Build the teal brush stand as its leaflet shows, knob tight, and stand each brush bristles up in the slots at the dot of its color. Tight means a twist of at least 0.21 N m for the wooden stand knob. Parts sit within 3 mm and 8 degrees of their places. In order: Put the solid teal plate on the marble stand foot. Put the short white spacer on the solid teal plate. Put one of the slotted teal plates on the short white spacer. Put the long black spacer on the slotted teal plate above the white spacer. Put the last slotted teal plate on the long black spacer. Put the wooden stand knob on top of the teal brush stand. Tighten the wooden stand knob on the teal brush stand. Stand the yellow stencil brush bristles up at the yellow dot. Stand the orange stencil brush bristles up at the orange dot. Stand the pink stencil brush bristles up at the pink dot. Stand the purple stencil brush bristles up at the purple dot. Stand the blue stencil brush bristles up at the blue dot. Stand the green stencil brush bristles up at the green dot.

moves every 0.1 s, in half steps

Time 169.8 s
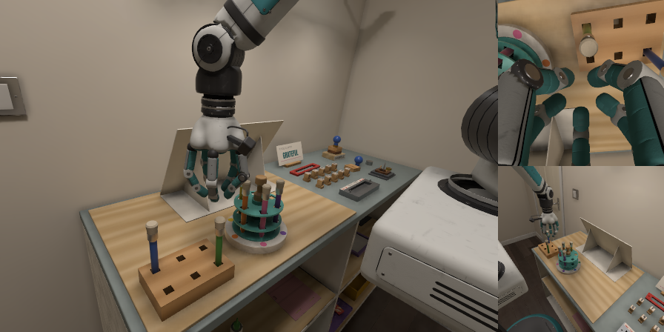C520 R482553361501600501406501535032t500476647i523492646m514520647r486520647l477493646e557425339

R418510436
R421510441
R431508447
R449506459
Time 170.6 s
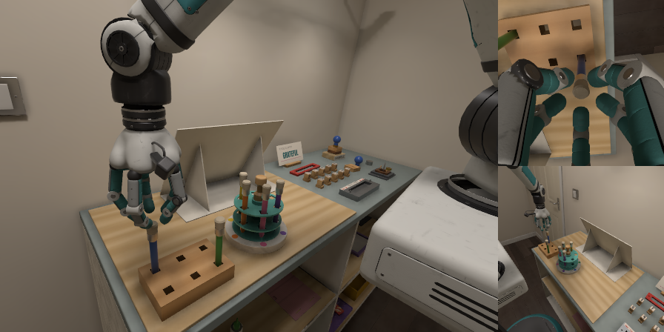C520 R459556344501600501406500535032t500476647i523492646m514520647r486520647l477493646e541432335

hold
R497508511
R491520521
R490532519498500500500
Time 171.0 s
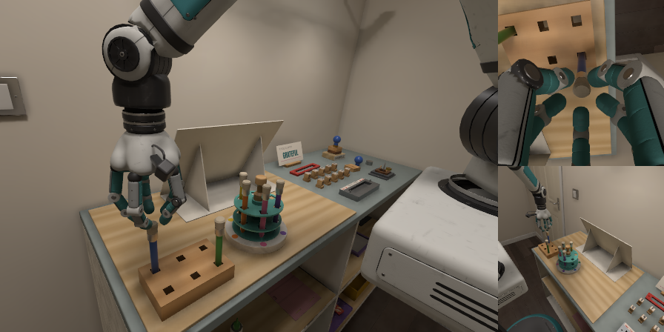C520 R458559346501600500406500535032t500476647i523492646m514520647r486520647l477493646e538434336

R495534512
R501528506
R502518501
R504508499
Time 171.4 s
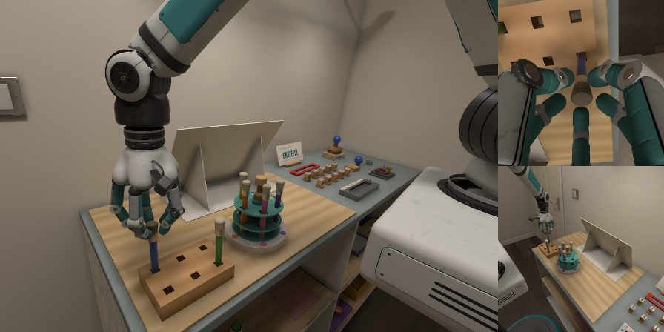C520 R457565348500600500406501535032t500476647i523492646m514520647r486520647l477493646e535437338

hold
R502498501
R502498501
Rt500502500i499500500m499498500r501498500l501500500
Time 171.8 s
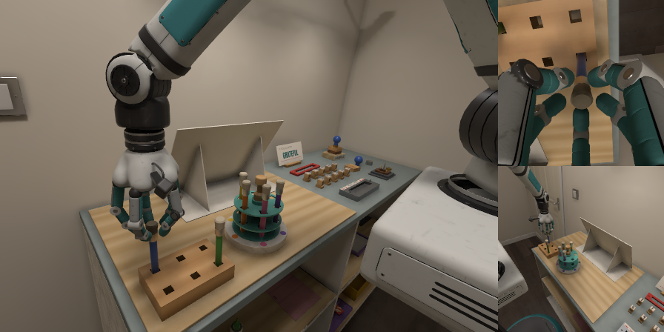C520 R457566348500600500406500535032t500476647i523492646m514520647r486520647l477493646e534437338

Rt500505500i496501500m497496500r503496500l505501500
Rt500505500m497496500r503496500
Rt500505500i496502500m497495500r503496500l505501500
Rt500505500i496502500m497495500r503495500l505502500
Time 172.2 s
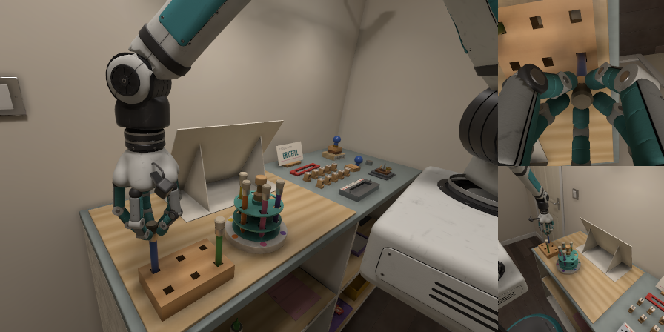C520 R457566348500600500406500535023t500481647i520493646m511516647r488516647l481494647e534437338

Rt500505500i496502500m497495500r503495500l505502500
Rt500505500i495501500m496495500r504495500l505502500
Rt500500499i495501500m499499499r501499499l501500499
Rt500503499i499500499m497497498r502497498l503501499
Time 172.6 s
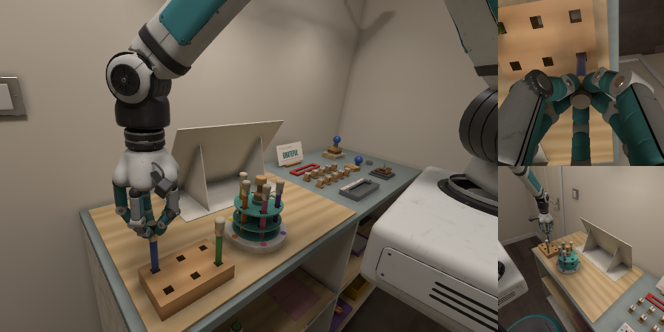C520 R457565348500600500406500535017t500484648i516495647m510513648r490514648l484495648e535437338

Rt500506497i495502497m494493495r505493496l507503496
Rt500510496i491503494m492489493r508489494l512504494
Rt500511494i488504493m490487491r509487492l514505492
hold
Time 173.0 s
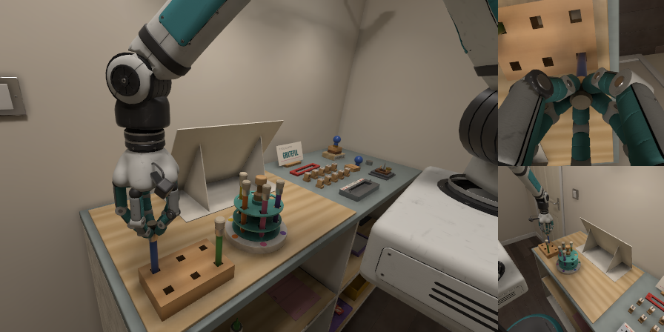C520 R457566348500600500406500535015t500485647i515495646m510512647r491513647l485495647e534437338

hold
R504480499m491488492l513504493
R504460499
R502440500
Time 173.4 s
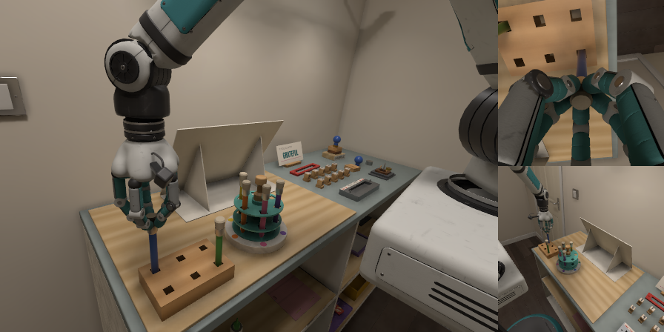C520 R457560348500600500406500535015t500485647i515495646m510512647r491512647l486495647e537435337

R505428503
R516418513
R529416524500504500500
R547426540500506500500
